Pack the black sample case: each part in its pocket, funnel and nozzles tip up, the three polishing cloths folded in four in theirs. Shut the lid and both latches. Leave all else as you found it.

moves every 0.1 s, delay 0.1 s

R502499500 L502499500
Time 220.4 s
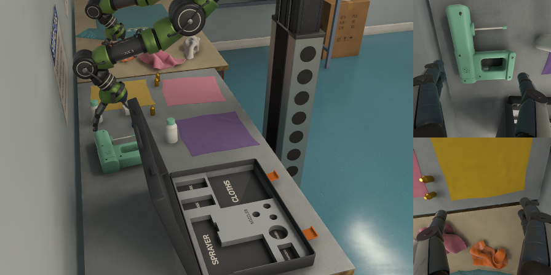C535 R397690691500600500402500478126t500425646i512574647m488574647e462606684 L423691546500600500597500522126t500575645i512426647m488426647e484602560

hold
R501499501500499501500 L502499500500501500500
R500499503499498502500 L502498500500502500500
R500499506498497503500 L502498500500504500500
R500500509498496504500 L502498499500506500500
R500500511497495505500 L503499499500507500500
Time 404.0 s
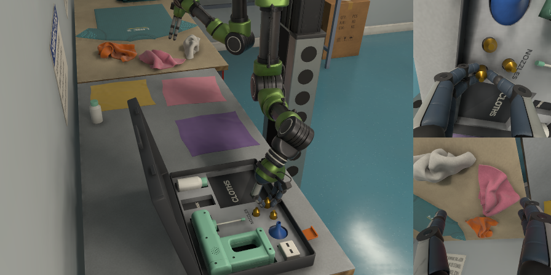C535 R459679751476594524485521403126t500425646i512574647m488574647e534666676 L544716476500600500409500458010t500515645i512487647m488489647e550667569

Lt500503500i500497500m500497500
L501501501t500504500i500496500m500496500
Lt500505500i500495500m500492500
Lt500505500i500494500m500491500
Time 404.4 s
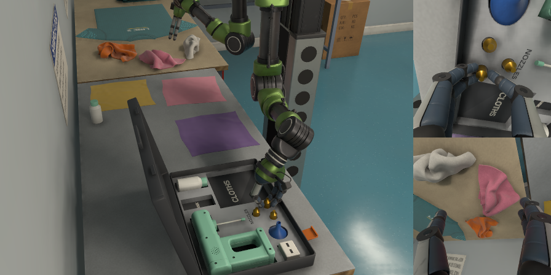C535 R459679751476594524485521403126t500425646i512574647m488574647e534667676 L544716476500600500409500458016t500518645i512485646m488486646e550667569

Lt500505500m500492500
Lt500504500i500493501m500494500
Li500492501
Lt500499500i500497501m500499500
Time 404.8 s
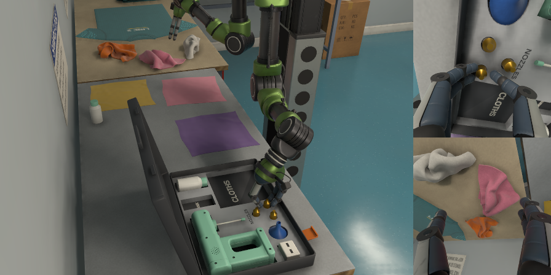C535 R459679751476594524485521403126t500425646i512574647m488574647e534667676 L543716476500600500409500458024t500523645i512484646m488480646e550667569

Lt500494499i500501500m500504500
Lt500490498i500505499m500507499
Lt500490497m500507498
Lt500503502i500494502m500498501
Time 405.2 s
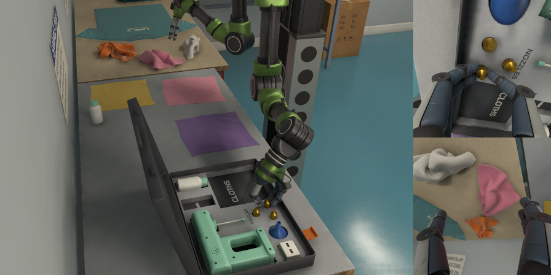C535 R459679751476594524485521403126t500425646i512574647m488574647e534667676 L544716477500600500409500458015t500517644i512486645m488484646e550667569

Li500492502
Lt500506502i500492502
Lt500505501i500491501
L501500500t500510501i500485501m500493500
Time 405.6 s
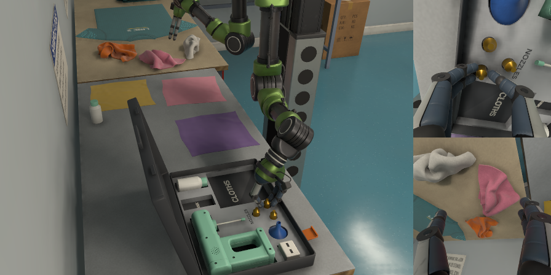C535 R459679751476594524485521403126t500425646i512574647m488574647e534666676 L543716477500600500409500458019t500520645i512485646m488481646e550667569

L502497501t500520500i500475500m500485500
L502493501t500529499i500463499m500478500
L503486501t500526498i500455497m500472499
L502481503t500511499i500458496m500475499
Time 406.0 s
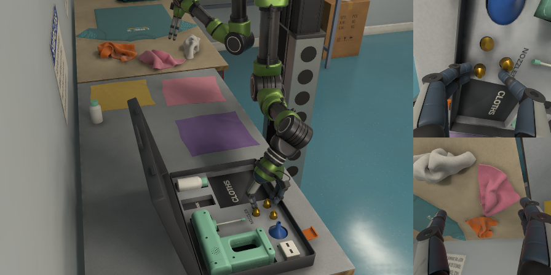C535 R458679751476594524485521403126t500425646i512574647m488574647e534666676 L543714476500600500409500458057t500543646i512471645m488467647e550667569

L499476505500502501500t500501500i500461495m500480498
L493474509499504502500t500497501i500466496m500484499
L482474514498508504500i500496501m500494500
L470477519497511506500i500517504m500505501
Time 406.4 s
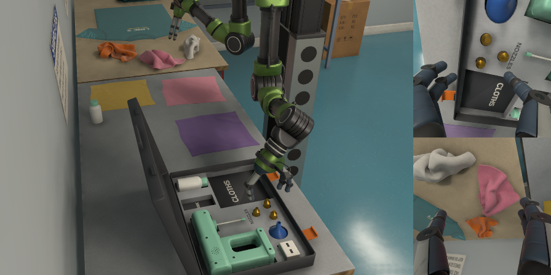C535 R459679751476594524485521403126t500425646i512574647m488574647e534667676 L542707478499600499408499460093t500548645i512431642m488445645e550667569

L459482526496515507500t500499500i500522504m500509501
L452486531496518508500
L447490534495519509500i500508501
L446492535495520509500
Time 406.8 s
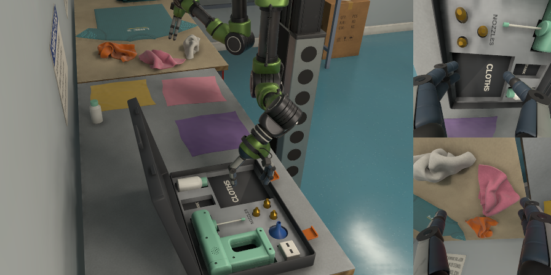C535 R459679751476594524485521403126t500425646i512574647m488574647e534667676 L528701486492600496403491476078t500547645i512452646m488453646e550667575

L445494535495521510500
L444495535495521510500
L444496535495521510500
L444497536495521510500
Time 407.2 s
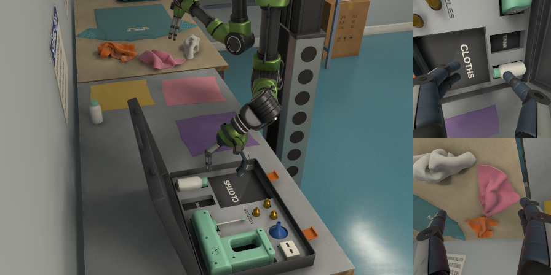C535 R459679751476594524485521403126t500425646i512574647m488574647e534667676 L510699496481598493402481499076t500547645i512454646m488453646e551667583

L444497536495521510500
L444497537495521510500
L445498537495520510500
L446499538494520510500
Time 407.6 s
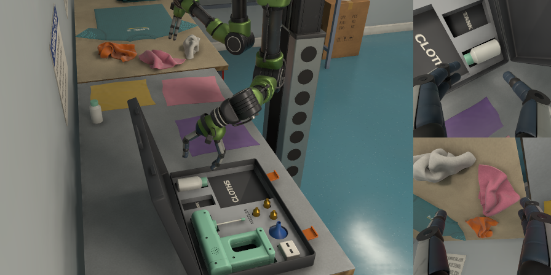C535 R459679751476594524485521403126t500425646i512574647m488574647e534667676 L491698507470595493407472523076t500547645i512454646m488453646e554666587

L447500540494520511500
L447501541493520511500
L448502542493519512500
L449503543492519512500
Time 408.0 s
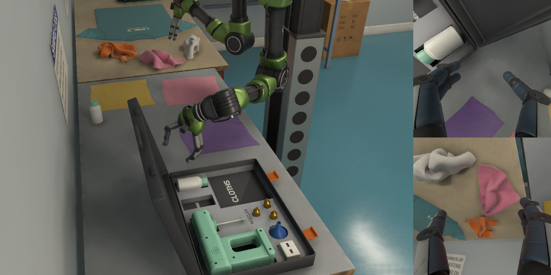C535 R459679751476594524485521403126t500425646i512574647m488574647e534667676 L474698520459591494417466545076t500547645i512454646m488453646e557666587

L451503544491518513500
L452504545490517514500
L454505547489517514500
L456505548489516515500
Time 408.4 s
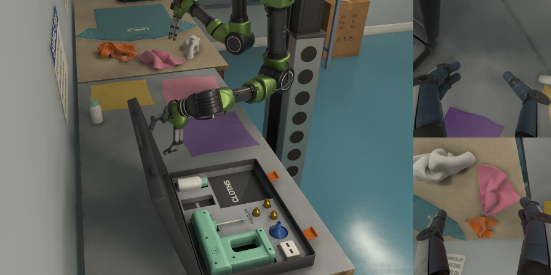C535 R459679751476594524485521403126t500425646i512574647m488574647e534667676 L457699534446584494433461563076t500547645i512454646m488453646e561666586

L459506549488516515500
L461506550487515516500
L462505550487515516500
L463505551487515515500
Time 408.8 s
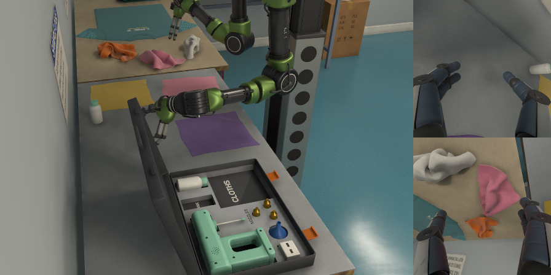C535 R459679751476594524485521403126t500425646i512574647m488574647e534667676 L443701549432573493451462579076t500547645i512454646m488453646e563666583

L463505551486515515500
L462504552486515515500
L462504553486515515500
L461504554486515515500
